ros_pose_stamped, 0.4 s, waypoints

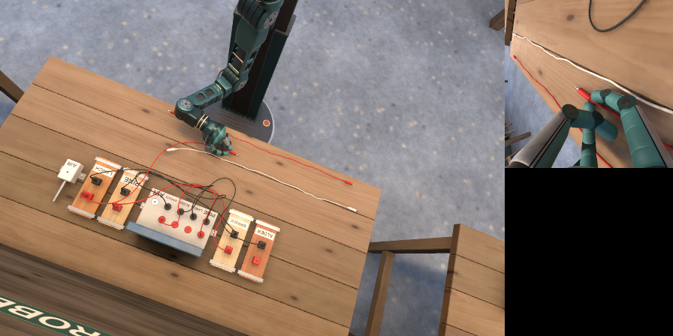R 403 65 17, 14 68 -72, -14 -71 -69, 21, tips 0 30 107, 11 7 152, -11 7 152. Base. Camera 818 119 1194, -31 5 -95, -34 93 16
pose: {position: {x: 0.4034, y: 0.0649, z: 0.0175}, orientation: {x: -0.923, y: 0.093, z: -0.038, w: 0.372}}
gripper: {position: 0.0207}
thumb: {thumb_x: 0.0000, thumb_y: 0.0297, thumb_z: 0.1067}
index: {index_x: 0.0113, index_y: 0.0065, index_z: 0.1520}
middle: {middle_x: -0.0114, middle_y: 0.0066, middle_z: 0.1519}
base: {forward: 0.0000, left: 0.0000, turn_left: 0.000}

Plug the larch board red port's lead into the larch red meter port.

pose: {position: {x: 0.4037, y: 0.0654, z: 0.0139}, orientation: {x: -0.923, y: 0.094, z: -0.039, w: 0.370}}
gripper: {position: 0.0003}
index: {index_x: -0.0035, index_y: -0.0011, index_z: 0.1421}
middle: {middle_x: 0.0030, middle_y: -0.0009, middle_z: 0.1431}
base: {forward: 0.0003, left: 0.0000, turn_left: 0.000}
